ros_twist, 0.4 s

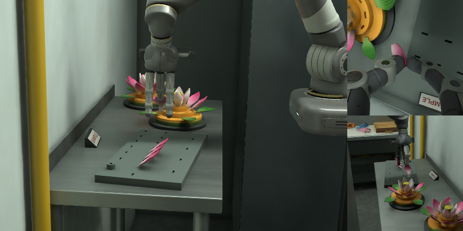R 573 -4 150, 0 -38 -92, 1 92 -38, 1, tips 0 -13 175, 30 109 169, 0 12 178, -30 115 165. Base. Camera 497 1747 527, 2 -97 -25, -100 -3 2

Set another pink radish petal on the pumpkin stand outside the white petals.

twist: {linear: {x: 0.041, y: -0.190, z: 0.013}, angular: {x: 0.04, y: -0.01, z: -1.56}}
gripper: {position: 0.000}
thumb: {thumb_x: 0.000, thumb_y: 0.000, thumb_z: 0.000}
index: {index_x: 0.000, index_y: 0.000, index_z: 0.000}
middle: {middle_x: 0.000, middle_y: 0.000, middle_z: 0.000}
ring: {ring_x: 0.000, ring_y: 0.000, ring_z: 0.000}
cmd_vel: {linear: {x: 0.000, y: 0.000}, angular: {z: 0.000}}
